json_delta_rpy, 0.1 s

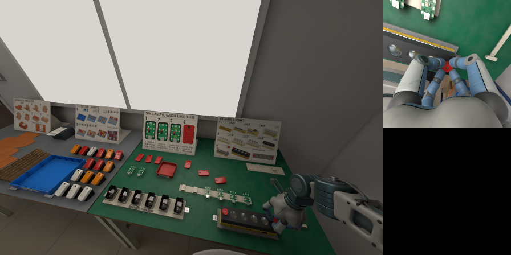R 298 -142 93, 0 0 -100, -48 -88 0, 19, tips 0 -18 156, 20 0 157, 0 20 156, -18 0 157. Base. Camera 27 176 722, 81 13 -57, 15 -99 0

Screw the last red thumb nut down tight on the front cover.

{"arm": {"position": {"x": -0.2, "y": 0.0, "z": 0.8}, "grip": 0.03, "thumb": {"thumb_x": 0.0, "thumb_y": -8.0, "thumb_z": 5.0}, "index": {"index_x": 14.0, "index_y": 1.0, "index_z": 9.0}, "middle": {"middle_x": -1.0, "middle_y": 13.1, "middle_z": 8.1}, "ring": {"ring_x": -13.9, "ring_y": 1.0, "ring_z": 9.9}}}
